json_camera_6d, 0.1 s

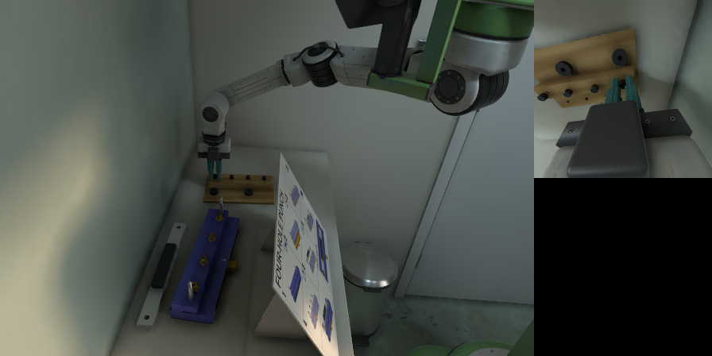R -164 -12 1243, -5 82 57, -100 -3 -5, 13. Base. Camera 769, 5 -82 -57
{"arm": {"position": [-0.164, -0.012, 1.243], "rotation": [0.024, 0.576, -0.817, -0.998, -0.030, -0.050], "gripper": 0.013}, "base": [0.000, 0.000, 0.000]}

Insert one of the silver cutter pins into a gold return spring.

{"arm": {"position": [-0.162, -0.035, 1.226], "rotation": [0.023, 0.575, -0.818, -0.998, -0.030, -0.050], "gripper": 0.000}, "base": [0.000, 0.000, 0.000]}
